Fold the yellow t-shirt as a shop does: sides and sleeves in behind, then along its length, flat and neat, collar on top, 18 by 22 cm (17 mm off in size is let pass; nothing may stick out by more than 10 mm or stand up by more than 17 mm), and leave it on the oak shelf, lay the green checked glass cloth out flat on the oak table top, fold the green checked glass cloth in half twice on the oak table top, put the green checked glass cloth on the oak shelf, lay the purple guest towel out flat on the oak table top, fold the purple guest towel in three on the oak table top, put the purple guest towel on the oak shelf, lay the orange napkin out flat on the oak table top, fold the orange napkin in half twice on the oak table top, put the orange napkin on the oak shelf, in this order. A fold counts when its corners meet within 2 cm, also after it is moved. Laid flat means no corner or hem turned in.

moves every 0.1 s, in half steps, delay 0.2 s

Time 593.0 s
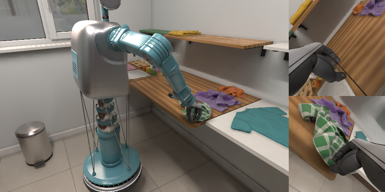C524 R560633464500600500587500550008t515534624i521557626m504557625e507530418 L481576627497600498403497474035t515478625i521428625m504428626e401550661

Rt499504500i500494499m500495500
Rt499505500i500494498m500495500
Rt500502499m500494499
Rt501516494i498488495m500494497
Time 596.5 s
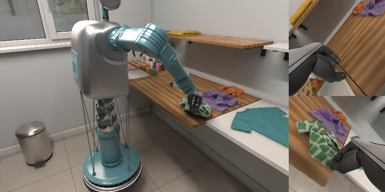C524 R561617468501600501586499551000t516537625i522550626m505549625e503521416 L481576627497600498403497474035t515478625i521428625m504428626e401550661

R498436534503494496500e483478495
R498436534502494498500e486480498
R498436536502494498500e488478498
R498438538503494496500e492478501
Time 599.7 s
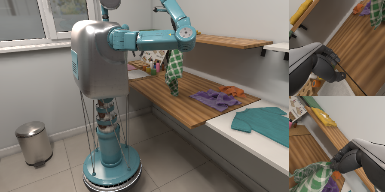C524 R547523549513598514566481573000t516537625i522550626m505549625e544527469 L481576627497600498403497474035t515478625i521428625m504428626e401550660

R493474529
R495486515502498498500
R499494506
hold
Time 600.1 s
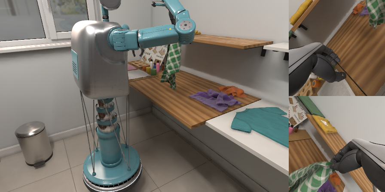C524 R545517557513598515564480574000t516537625i522550626m505549625e545519478 L481576627497600498403497474035t515478625i521428625m504428626e401550661

hold
hold
hold
hold
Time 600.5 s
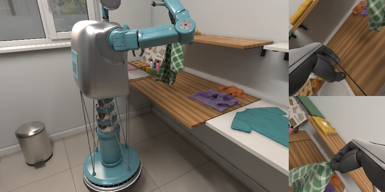C524 R545516558514598516563479575000t516537625i522550626m505549625e545519479 L481576627497600498403497474035t515478625i521428625m504428626e401550660

hold
hold
E501499
E513487
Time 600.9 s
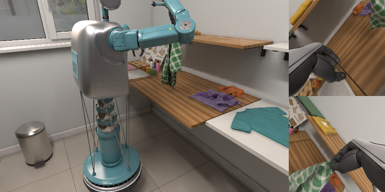C524 R545516558514598516563479575000t516537625i522550626m505549625e545519478 L481576627497600498403497474035t515478625i521428625m504428626e401550661

E531470
E542458
E536464
hold
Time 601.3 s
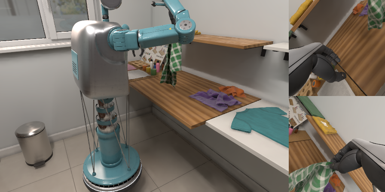C524 R545516558514598516563479575000t516537625i522550626m505549625e545519478 L481576627497600498403497474035t515478625i521428625m504428626e401550661

hold
hold
hold
hold
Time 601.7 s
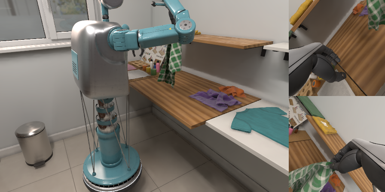C524 R545516558514598516563479575000t516537625i522550626m505549625e545519478 L481576627497600498403497474035t515478625i521428625m504428626e401550661

hold
hold
hold
hold
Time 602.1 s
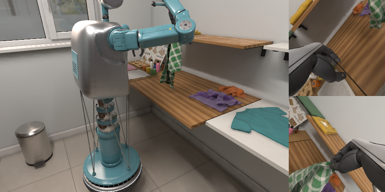C524 R545516558514598516563479575000t516537625i522550626m505549625e545519478 L481576627497600498403497474035t515478625i521428625m504428626e401550661

hold
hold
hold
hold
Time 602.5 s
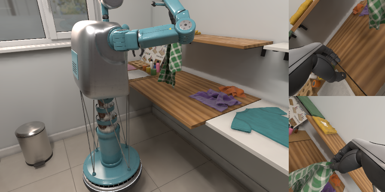C524 R545516558514598516563479575000t516537625i522550626m505549625e545519478 L481576627497600498403497474035t515478625i521428625m504428626e401550661

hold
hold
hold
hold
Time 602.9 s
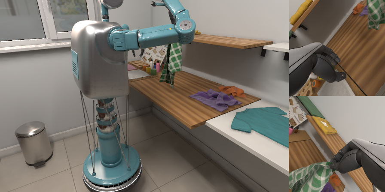C524 R545516558514598516563479575000t516537625i522550626m505549625e545519478 L481576627497600498403497474035t515478625i521428625m504428626e401550661

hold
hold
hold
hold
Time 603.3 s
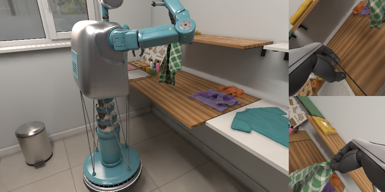C524 R545516558514598516563479575000t516537625i522550626m505549625e545519478 L481576627497600498403497474035t515478625i521428625m504428626e401550661

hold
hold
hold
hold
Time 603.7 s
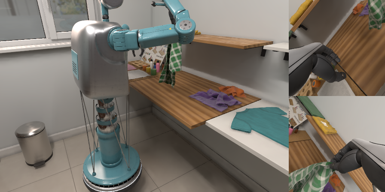C524 R545516558514598516563479575000t516537625i522550626m505549625e545519478 L481576627497600498403497474035t515478625i521428625m504428626e401550661

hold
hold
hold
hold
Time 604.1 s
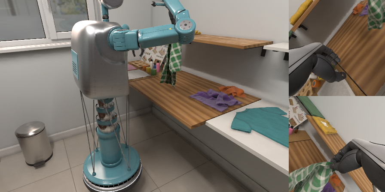C524 R545516558514598516563479575000t516537625i522550626m505549625e545519478 L481576627497600498403497474035t515478625i521428625m504428626e401550661

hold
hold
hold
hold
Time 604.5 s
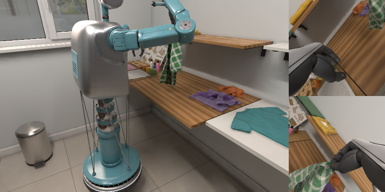C524 R545516558514598516563479575000t516537625i522550626m505549625e545519478 L481576627497600498403497474035t515478625i521428625m504428626e401550661

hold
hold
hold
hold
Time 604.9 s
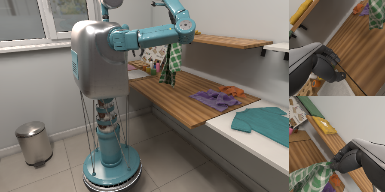C524 R545516558514598516563479575000t516537625i522550626m505549625e545519478 L481576627497600498403497474035t515478625i521428625m504428626e401550661

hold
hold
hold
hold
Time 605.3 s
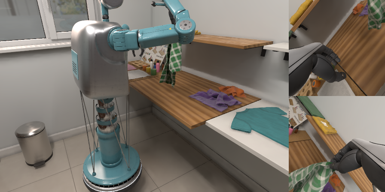C524 R545516558514598516563479575000t516537625i522550626m505549625e545519478 L481576627497600498403497474035t515478625i521428625m504428626e401550661

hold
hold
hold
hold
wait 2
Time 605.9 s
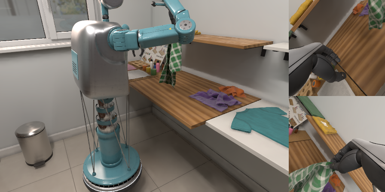C524 R545516558514598516563479575000t516537625i522550626m505549625e545519478 L481576627497600498403497474035t515478625i521428625m504428626e401550661

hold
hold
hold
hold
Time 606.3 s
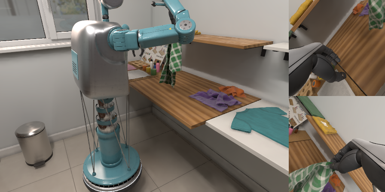C524 R545516558514598516563479575000t516537625i522550626m505549625e545519478 L481576627497600498403497474035t515478625i521428625m504428626e401550661

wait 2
R499500502 L502502501498498499500t500503500i500497500m500497500
R501500503500502500500 L504502499497496497500t500505500i500495500m500495500
R504498508501506498500 L508506496493492495500
R505498510503510499500 L511510493489490494500
R504498512503512499500 L515512493486486491500
R505498515503512497500e498484506 L517512493484484490500
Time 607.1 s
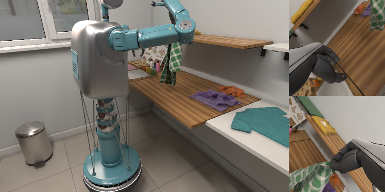C524 R546516559514598516565479573000t516537625i522550626m505549625e545519479 L482577627499600495404498471043t515482625i521424625m504424626e401550660

R505498517501512496500e497476503 L516514491483484490500
R505498515503514497500e497482508 L516514491483484490500
R505498515503514497500e497484516 L516514491483484490500
R505498515503512497500 L518514492483484490500
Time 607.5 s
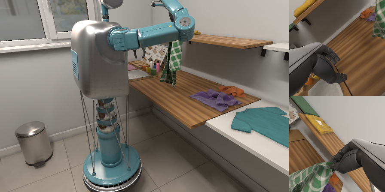C524 R547516562518597516570476567000t516537625i522550626m505549625e545515481 L486579625507599484408500461044t515483625i521423625m504423626e400553659

R505498515503512497500 L518514492484484490500
R505500515501514496500e497484514 L516514491484484490500
R505498515501514496500e496478511 L516514491483484490500
R505498515503512497500e494478511 L516512491483484490500
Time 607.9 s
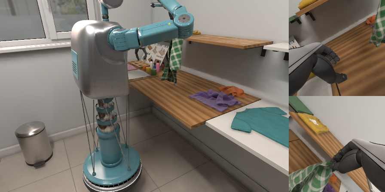C524 R548515565521596516576473559000t516537625i522550626m505549625e544513485 L490582622517595474413501450044t515483625i521423625m504423626e399557658

R505498515503512497500e495480509 L516512491484484490500
R505500515503512497500e493478514 L516516491485484488500
R503498514501512496500e493478514 L517516489486484486500
R504498512501512496500e493480514 L513516488486484486500
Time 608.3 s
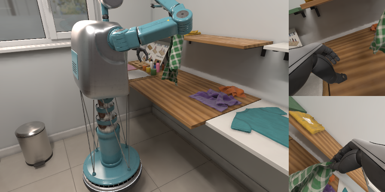C524 R550515568525596516581471551000t516537625i522550626m505549625e543509487 L494585620527590465420501440044t515483625i521423625m504423626e398561655

R505498510501512496500e493482514 L511516487486484485500
R505498510503512497500e493484513 L512516485487486483500
R503498510501512496500e492480510 L512518485487486483500
R503498510501512496500e492480512 L514518486487486483500
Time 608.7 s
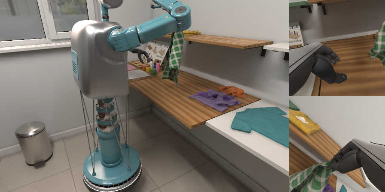C524 R551515571529595514584468543000t516537625i522550626m505549625e542504490 L498588617541582459428502431044t515483625i521423625m504423626e396568652

R503498510501512496500e491480514 L514516486487486483500
R503498510501512496500e492482512 L512516485488486485500
R503498510501512496500e490482516 L512518485488484485500
R505500510501512496500e489480513 L512518485487484483500
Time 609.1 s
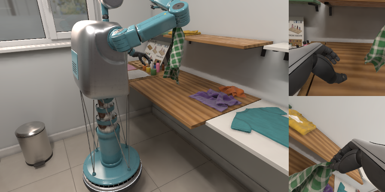C524 R552514573532594513587465535000t516537625i522550626m505549625e540500493 L501591614555572457435503424044t515483625i521423625m504423626e393576645

R505500510501512496500e488480515 L514518486487486483500
R503498510501512496500e488480517 L514518486487486483500
R503498510501512496500e488482517 L512518483487486483500
R503498510501512496500e488484517 L512518485486486485500
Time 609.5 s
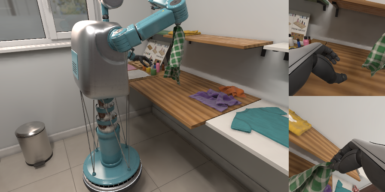C524 R553514575536593510589463527000t515537625i522550626m505549625e537496496 L504594611567560457445503417044t515483625i521423625m504423626e391585635

R503500510501510498500e488484515 L512516485488486485500
R504498508501508498500e489484513 L510514489490488486500
R502498505501506498500e490484505 L507510492494492492500
R501500503501504498500e490486503 L504506495497496497500
